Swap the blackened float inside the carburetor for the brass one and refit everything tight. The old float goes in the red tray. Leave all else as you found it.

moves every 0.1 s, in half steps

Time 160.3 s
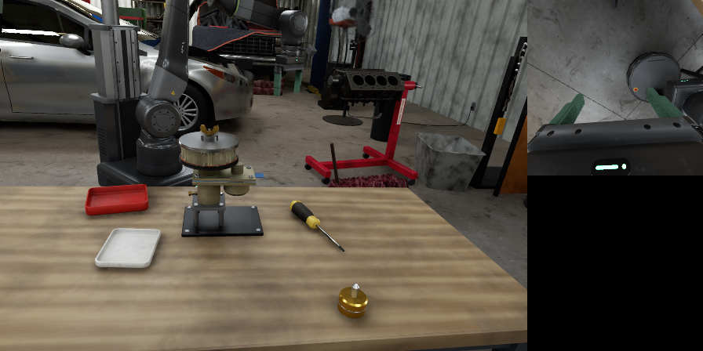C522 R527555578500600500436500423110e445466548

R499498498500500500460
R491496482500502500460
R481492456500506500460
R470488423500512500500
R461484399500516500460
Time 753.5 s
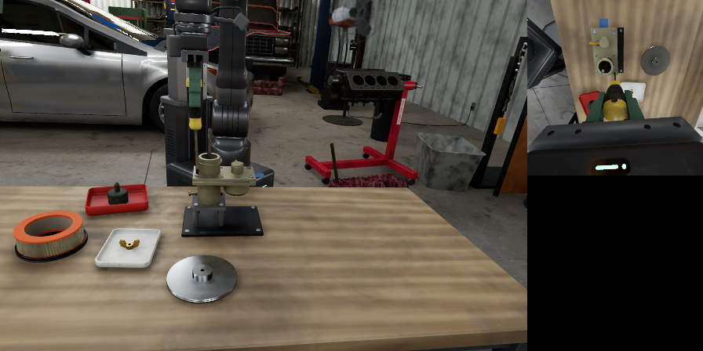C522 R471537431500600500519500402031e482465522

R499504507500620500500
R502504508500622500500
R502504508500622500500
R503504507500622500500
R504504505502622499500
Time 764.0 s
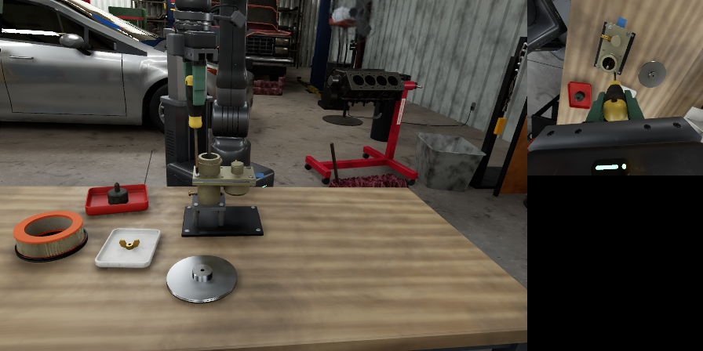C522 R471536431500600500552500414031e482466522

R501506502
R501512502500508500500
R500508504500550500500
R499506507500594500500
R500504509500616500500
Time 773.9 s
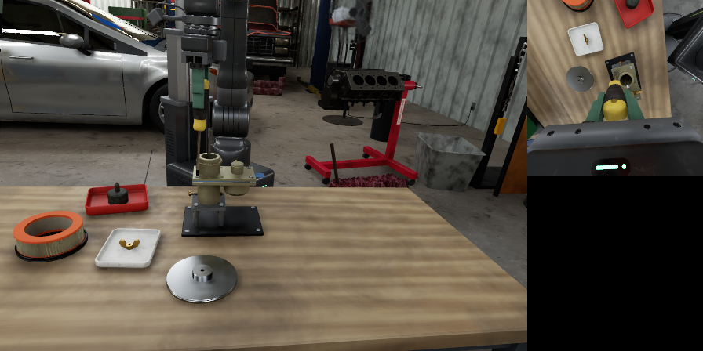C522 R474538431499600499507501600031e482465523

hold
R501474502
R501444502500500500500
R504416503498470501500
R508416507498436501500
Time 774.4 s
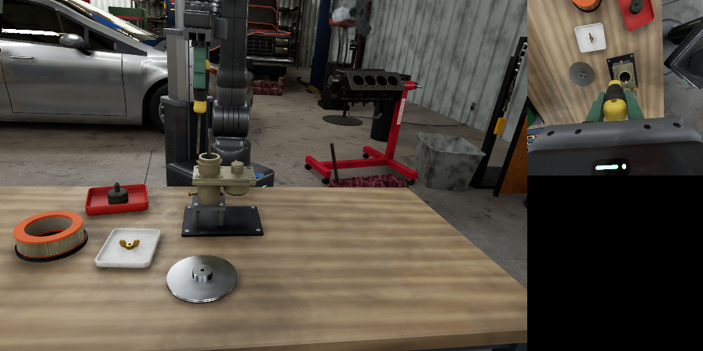C522 R474528431499600499500501600031e482465524

R521458503500410500500
R536486501498398501500
R549510501496394502500
R557526500495394503500
R562532495495394504500
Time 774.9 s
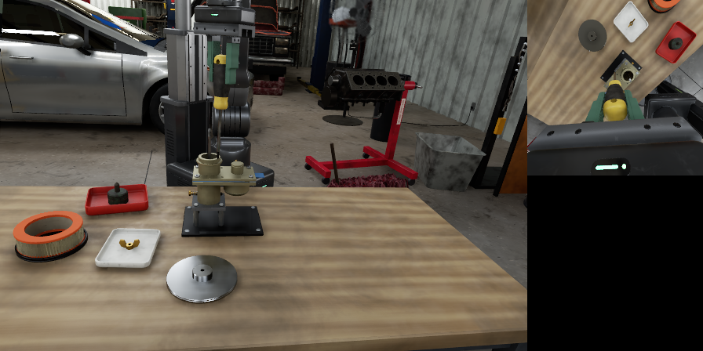C522 R484526431500600496420502560031e484465526

R562532495495392504500
R562532495494392507500
R559532494494394507500
R561532493495394509500
R562534491495394509500
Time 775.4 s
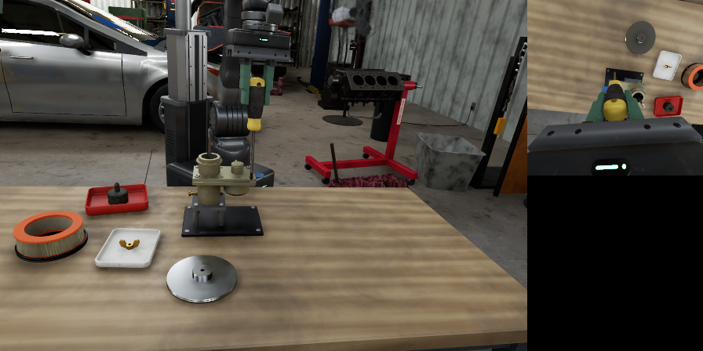C522 R502536429499600491410495457031e487465525

R562534491494394512500
R562532491494394512500
R564530490495394513500
R564532490495394513500
R566532489496396515500
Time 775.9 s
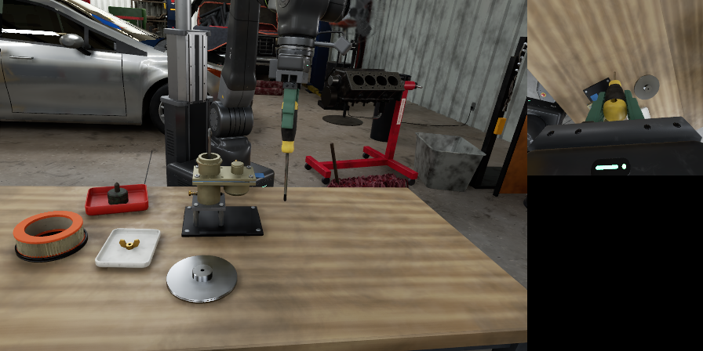C522 R519545425499599486487486402031e492466520

R566532489494396516500
R567532488495394518500
R568532490495394518500
R568530490494396520500
R567532493495396522500
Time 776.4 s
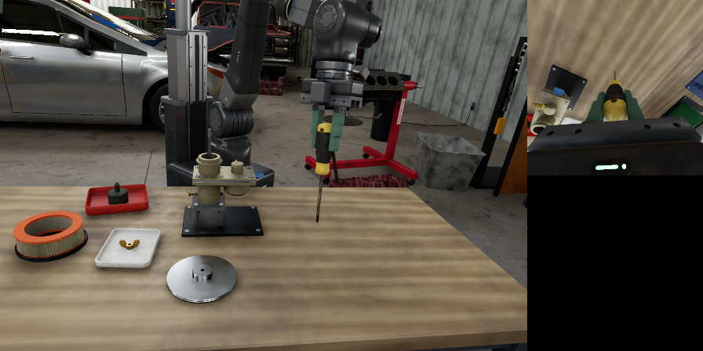C522 R538554422498598480576489436031e501469514

R565536493495396522500
R557540493497396521500
R531544496496400515500
R508548498496408506500
R495544498498434501500
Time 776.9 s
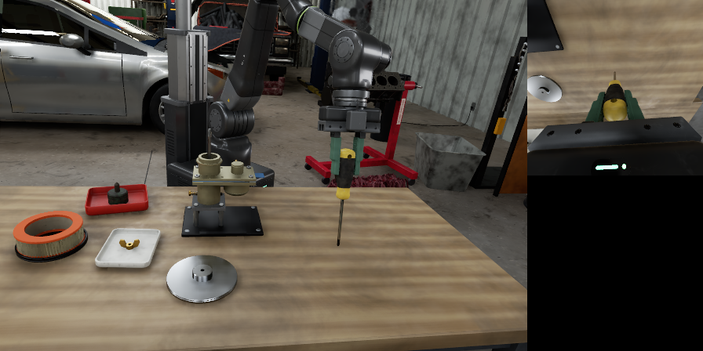C522 R547565420503597476599501514031e507472510

R493538499500462500500
R496522502500484500500
hold
hold
hold
R489512527507500501507
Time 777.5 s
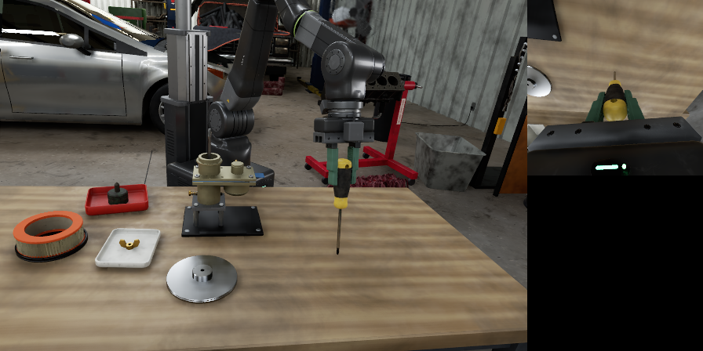C522 R547570420507597477595501531031e507473508

R478526557512500503500
R470544581519500507500
R471560589524500509500
R472574586526500508500
R474580576526500508500
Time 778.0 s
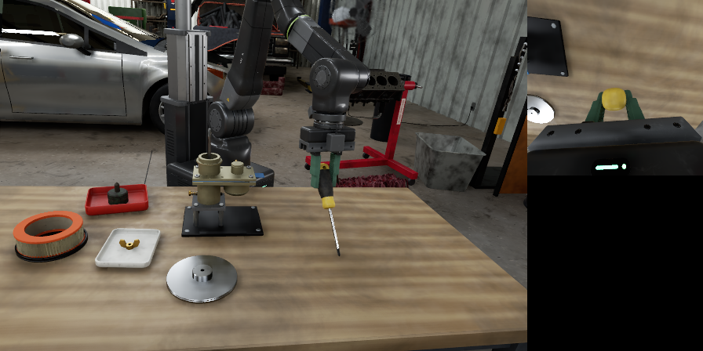C522 R541579436503599489595501532032e505471512

R478584566519500507500
R484586554511500504500
R487576537505500502500
R491562524
R494546516
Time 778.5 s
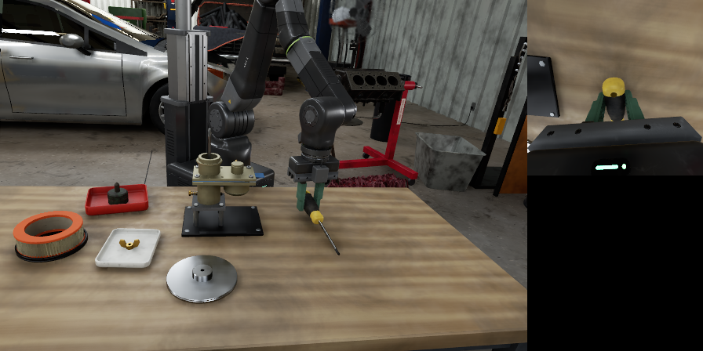C522 R536603450499600500595501532032e511475506

R497534512
R497518508
hold
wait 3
R498498501
hold
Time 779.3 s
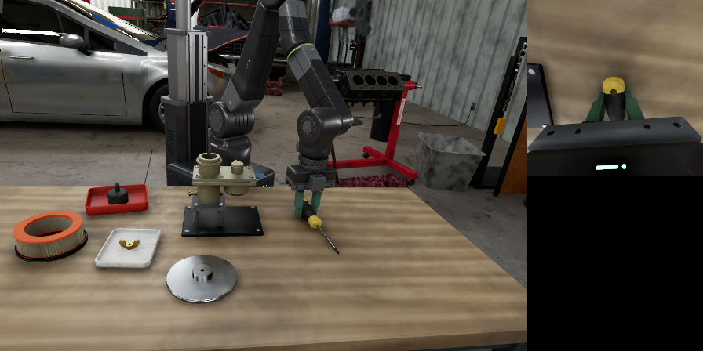C522 R536607452499600501595501532031e513476504

hold
hold
R498498501499500498510
R498498501499500498504
hold
hold
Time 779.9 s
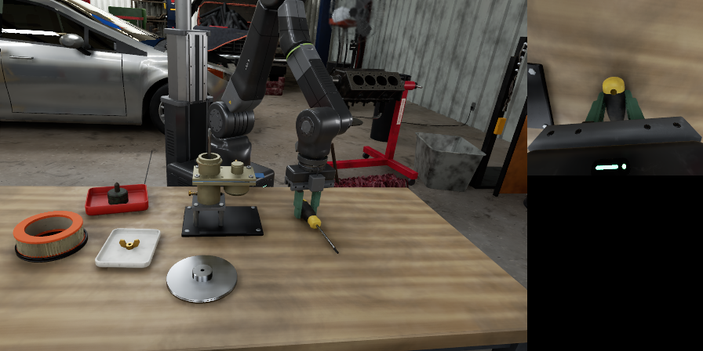C522 R535607452500600501595500532035e513476504

hold
R501498502500500500497
hold
hold
R498500501498500501515
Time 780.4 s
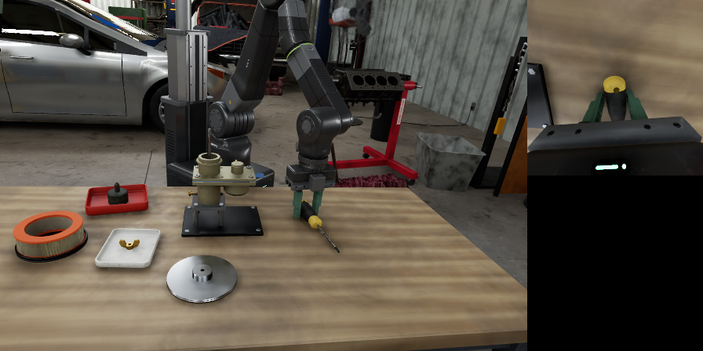C522 R536607452500600500595500532048e513476505

hold
R499498503500500500500
hold
R498482501
R498456501
R498422501
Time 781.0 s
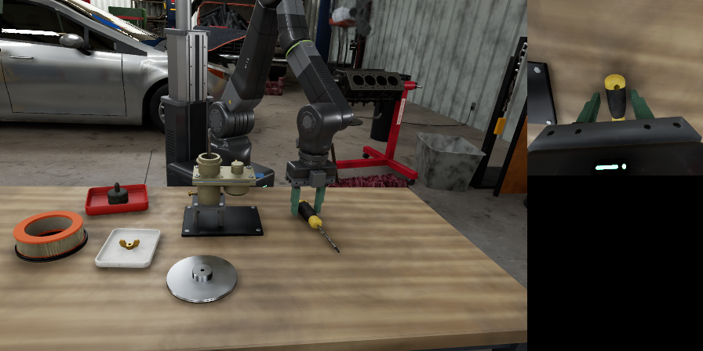C522 R536603452500600500595500532051e511474507

R499394503
R499376503
R499370503
R493372499
R480374494
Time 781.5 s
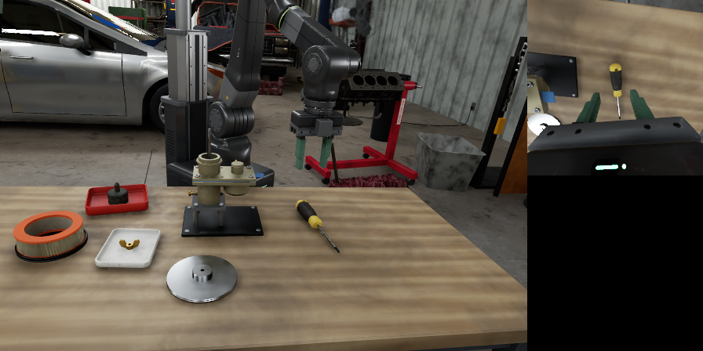C522 R535571452500600500595500532051e498467523

R459384488501512502500
R439402482501530502500
R420428476500554500497
R404454470500576500500
R391474465500586500500
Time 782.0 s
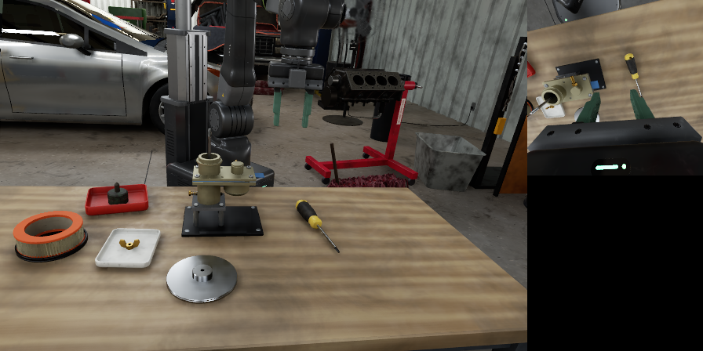C522 R517548447500600500600500495049e488464530

R381492463501586502497
R376502461501584502500
R376506461501582502497
R374506462501582502500
R374506462499582503497
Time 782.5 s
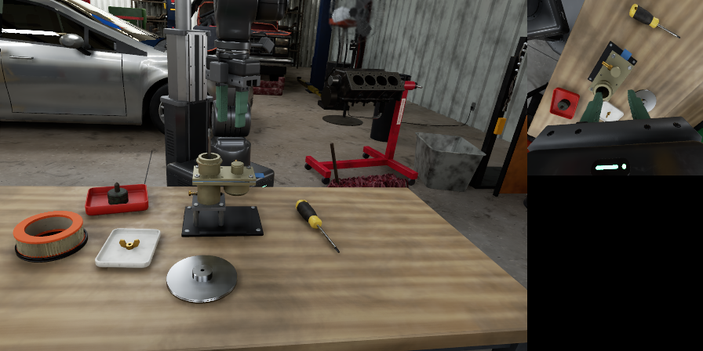C522 R485547436501600501567500426043e484465525

R373506460499582503500
R376506461499582503497
R376506461499582503500
R374506462501582502497
R373508460501584502500
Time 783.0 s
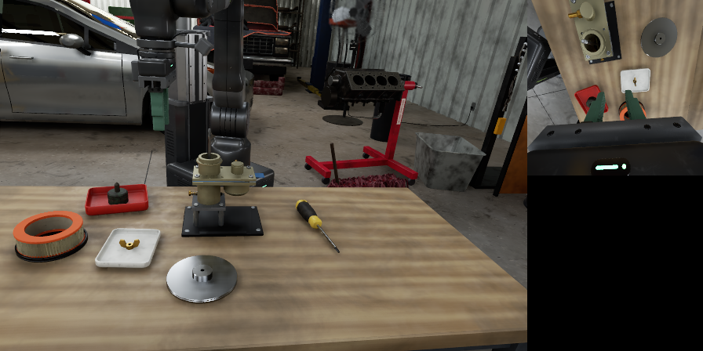C522 R451549426501600501498501400034e477468512

R373508460499584503497
R376506461499582503500
R376506463500582500500
R376510463500582500500
R379516464499586503500
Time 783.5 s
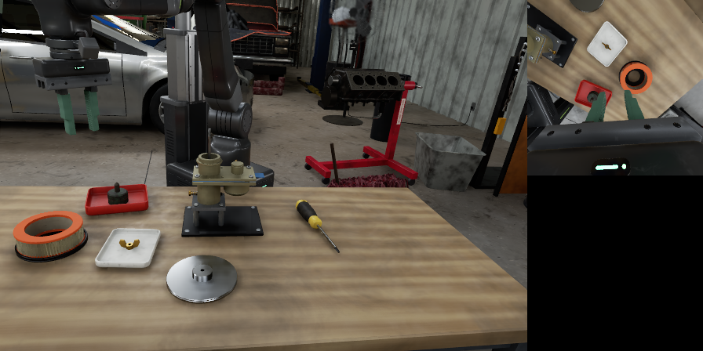C522 R418550416502600500429502430031e463477495

R389528466499588503500
R402544471501588502500
R418568477501568502500
R435594480498534501500
R456610486
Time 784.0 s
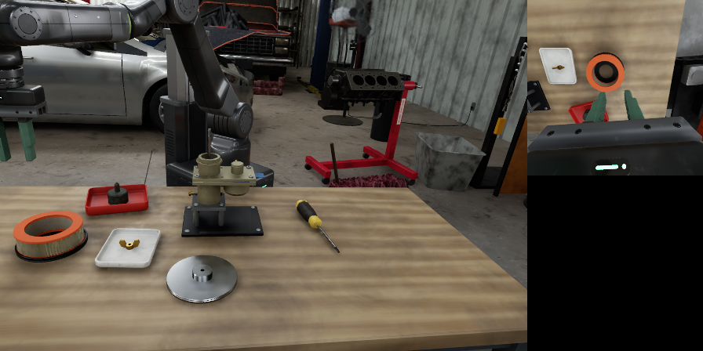C522 R393566408501600500401501487031e448490480

R477616493
R491602500
R498574501
R503542501
R503516501
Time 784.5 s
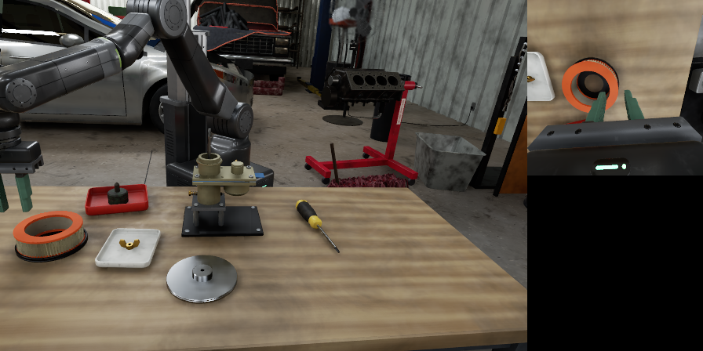C522 R389589407501600500401501487031e443497475

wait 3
R503500501
hold
R504498500
hold
hold
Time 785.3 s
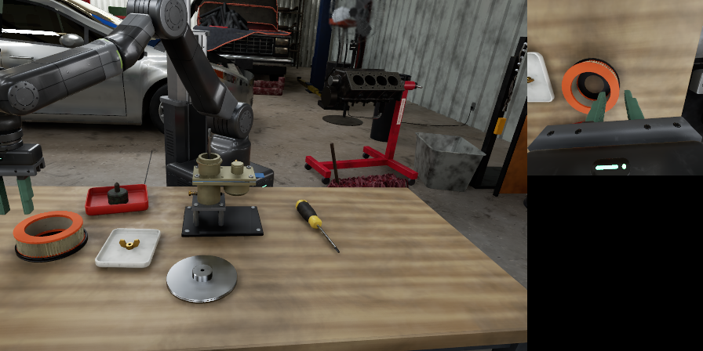C522 R389589407501600499401501487031e444497475

hold
R502520504501500502500
R502542504
R502560504
R501564502
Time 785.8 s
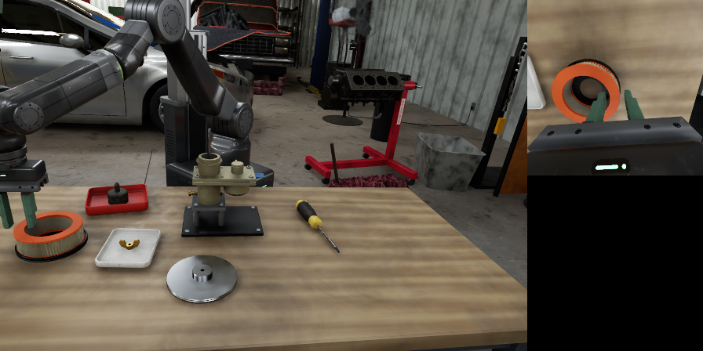C522 R389599407500600500401500487031e443499473

R501556502
R501538502
R501518502
hold
hold
R503498501500500500469
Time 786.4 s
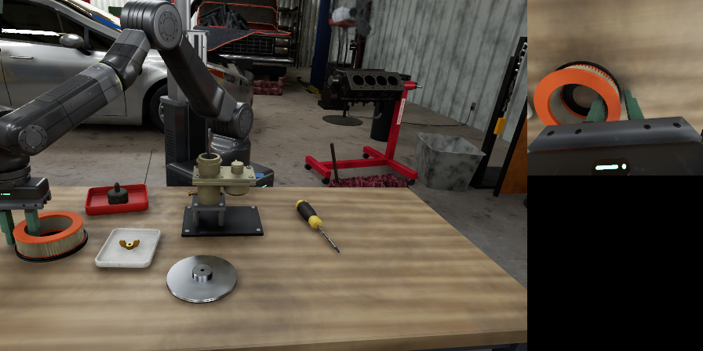C522 R389606407500600500401500487031e441503470

hold
hold
hold
hold
hold
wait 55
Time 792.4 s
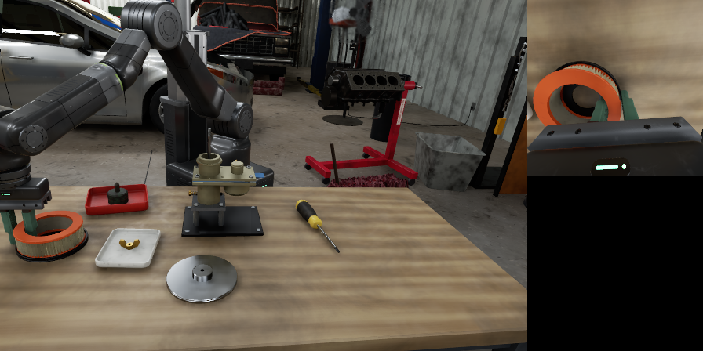C522 R390606407500600500401500487021e441503470

R501472502
R502442504
R506410504
R516394506
R532386511
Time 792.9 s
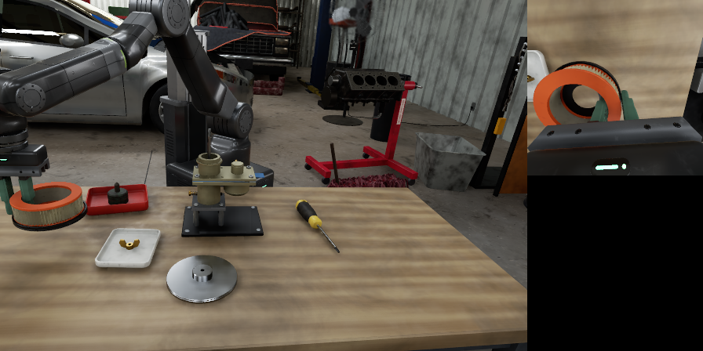C522 R392587408500600500401500487021e445496475

R547390520
R563400526
R576410530
R588424536
R597436541
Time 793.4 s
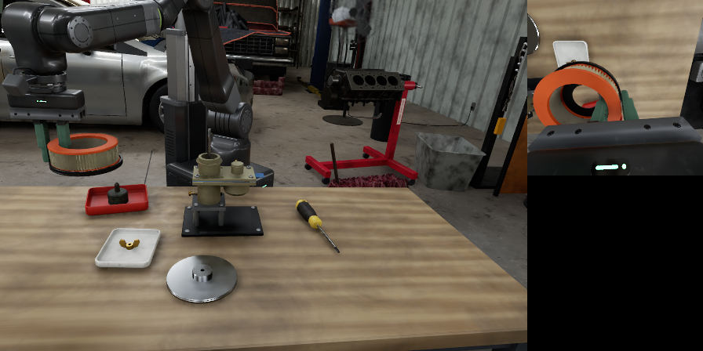C522 R411563416500600500401500487021e458481490

R605448544
R606452543
R606454543
R606454543
R607456545
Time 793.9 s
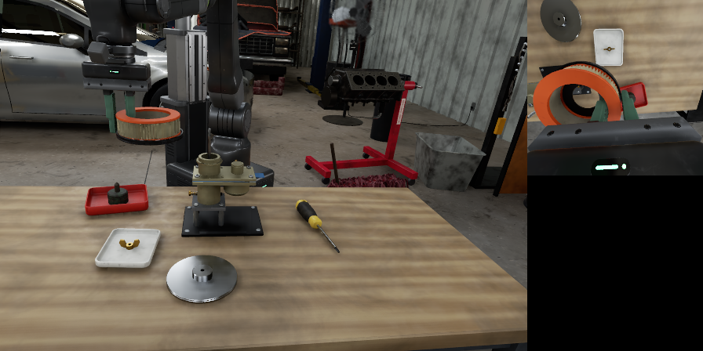C522 R439551427499600500401499487021e472470508

R605456545
R599462542
R593474538
R571504528
R549536519
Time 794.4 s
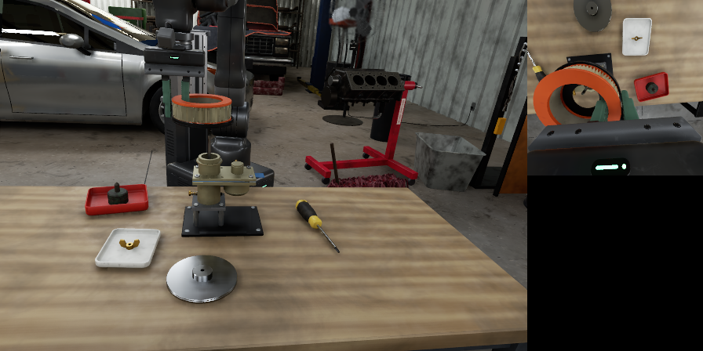C522 R462546436499600500401499487021e480465524

R527570510
R512586506
R504576503
R501552502
R501524502
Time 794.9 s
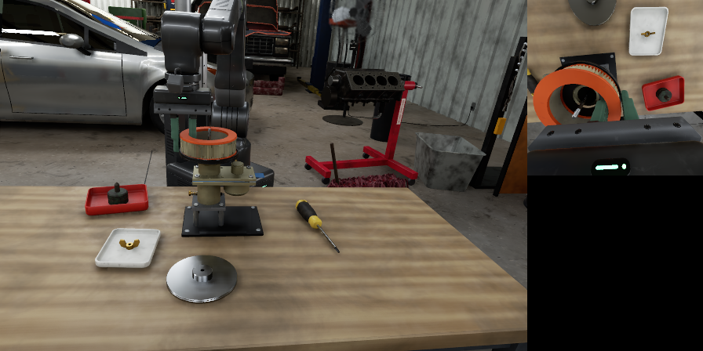C522 R464565437500600500401500487021e481466519

R501506502
hold
hold
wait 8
R501502502
R502504504
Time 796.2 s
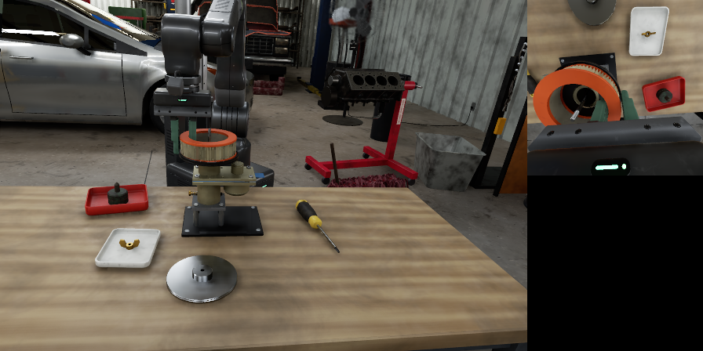C522 R464565437500600500401500487021e481466519

R502506504
R501506502
R501508502
R503508501
R504504503
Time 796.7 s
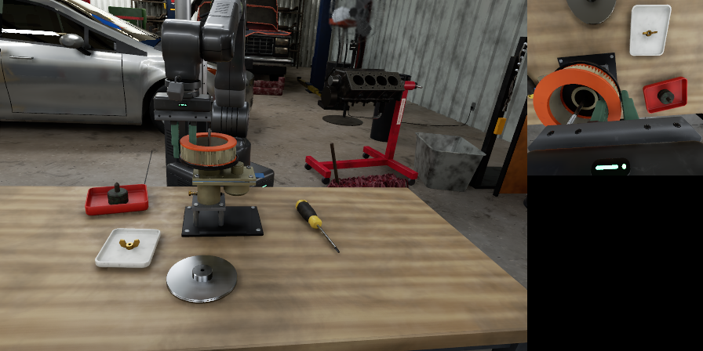C522 R464567437500600500401500487021e481466518

hold
hold
hold
hold
hold
R501502502
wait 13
R502502504500500500510
hold
hold
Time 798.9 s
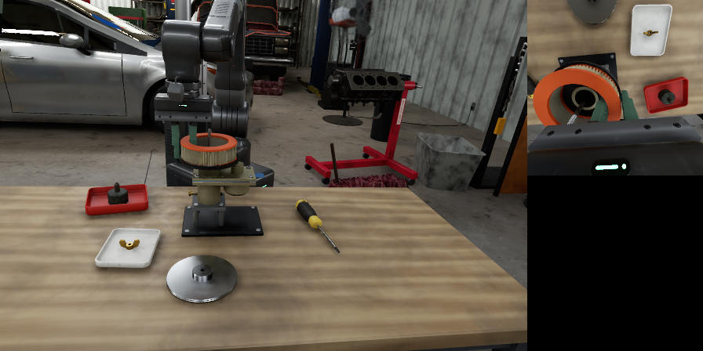C522 R464567437500600500401500487021e481466518

hold
hold
hold
R501494502
R501470502
R500442500
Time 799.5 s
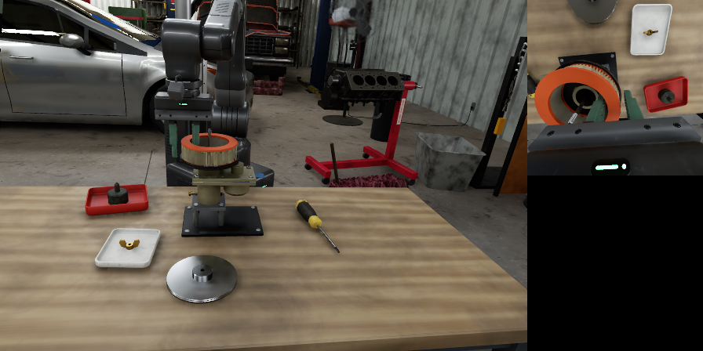C522 R464567437500600500401500487031e481466519

R500422500
R503420496
R511446477
R518478454500500500521
R528508423
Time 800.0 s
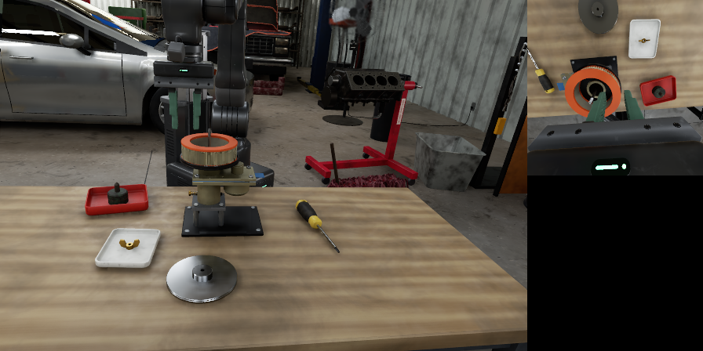C522 R466550432500600500401500487031e481466520

R535526402
R540536388
R540542388500502500500
R536556394
R534570404
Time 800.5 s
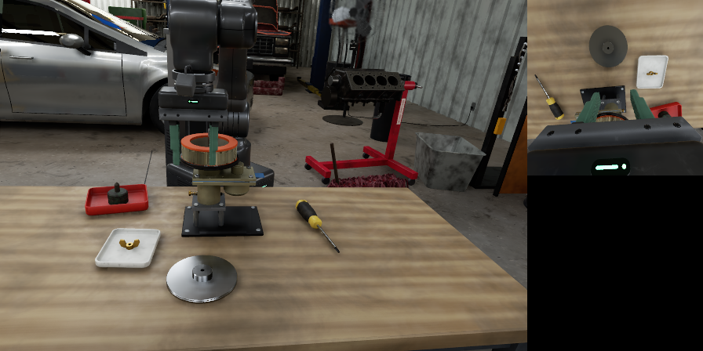C522 R476560403500600501401500488052e485477492

R529588420
R524604438
R514612460
R508608479
R503586492
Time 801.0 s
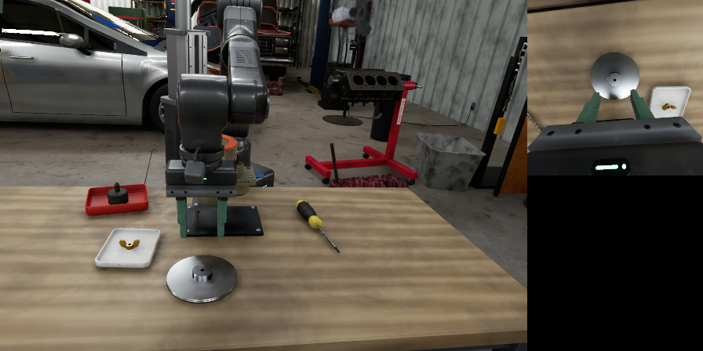C522 R481587388500600501401500488052e488491472

R500558500
R499528503
hold
hold
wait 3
R499496503
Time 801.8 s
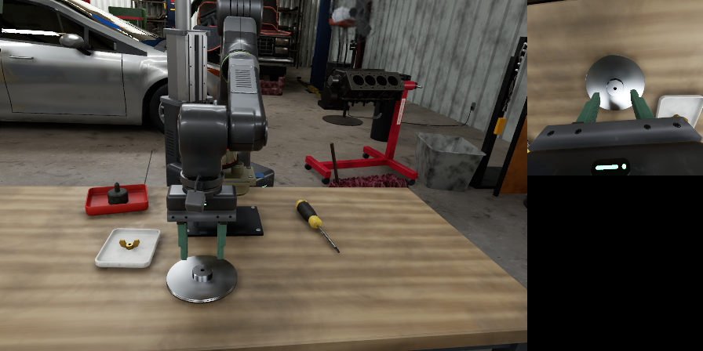C522 R481596388500600500401500488052e489493469

hold
hold
hold
R500520500
R500542500498498501500
R500548500
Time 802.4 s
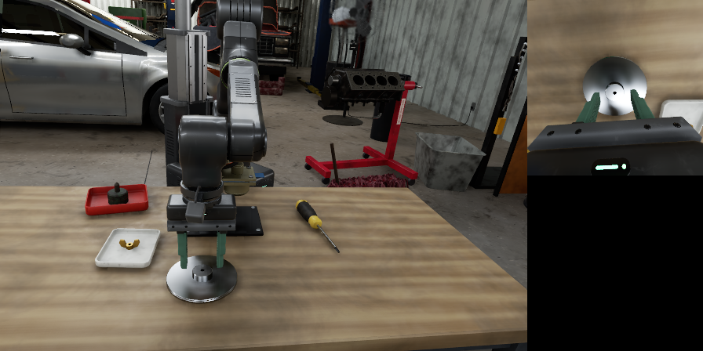C522 R481601387500600500401500487052e489495468

R501538502
R499520503
R499506503
hold
R501498502500500500460
R501498502500500500460
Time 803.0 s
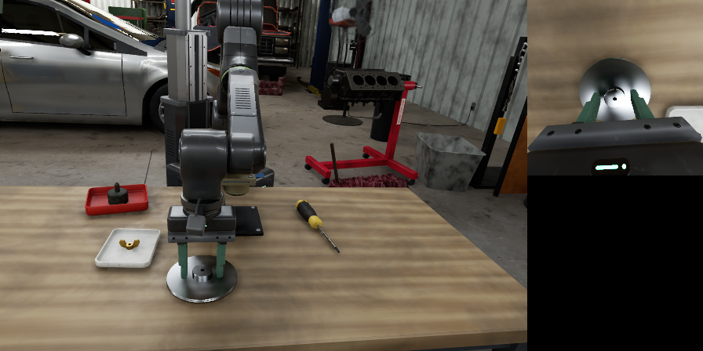C522 R481605387500600500401500487052e489497466

R499498503500500500460
hold
R499498503500500500460
R501498502500500500490
R501498502500500500490
R501498502500500500490
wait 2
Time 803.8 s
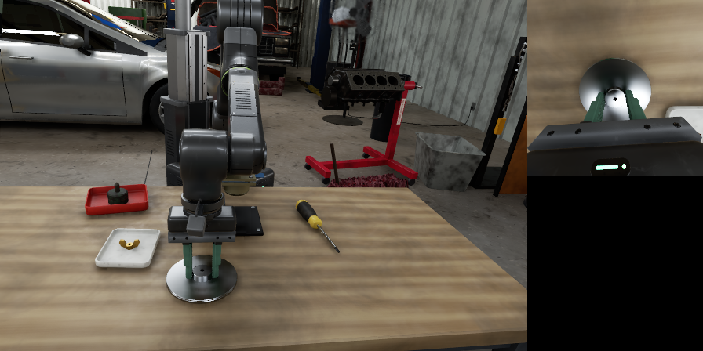C522 R481605387500600500401500487035e489497466

hold
R499498503
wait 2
R499470503
R499438503
R499402503
R499382503
R500372509
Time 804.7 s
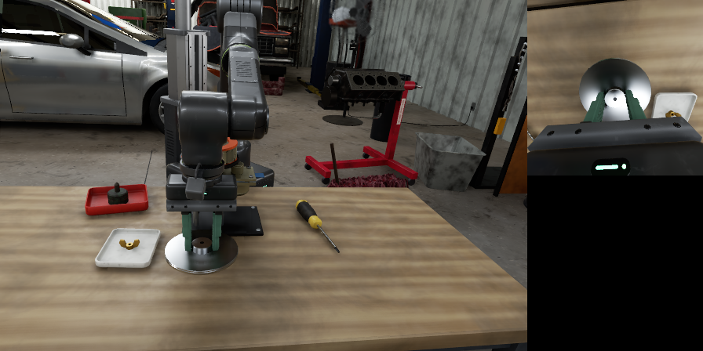C522 R481587387500600500401500487035e488491472

R500374518
R497378537
R496384557
R495398578
R493414594
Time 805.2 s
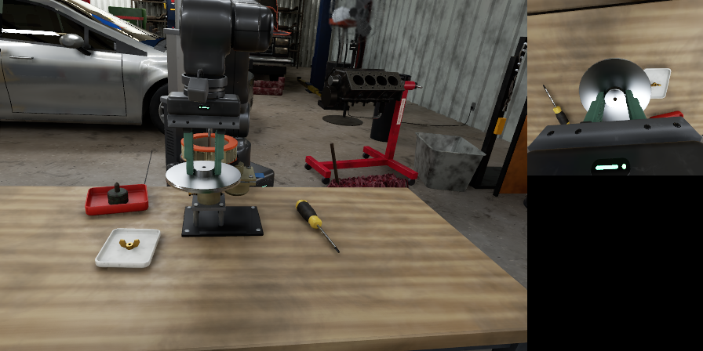C522 R480556399500600500401500487035e487478490

R490430606
R490444615
R490454620
R491464617
R492486596
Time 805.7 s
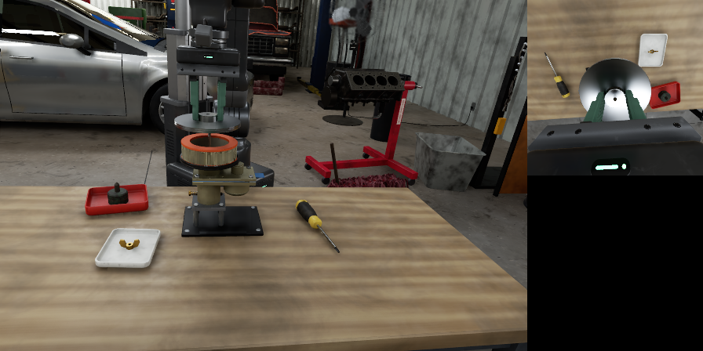C522 R478542428500600499401500487035e483466520

R494512571
R497534541
R500540520
R501526506
hold
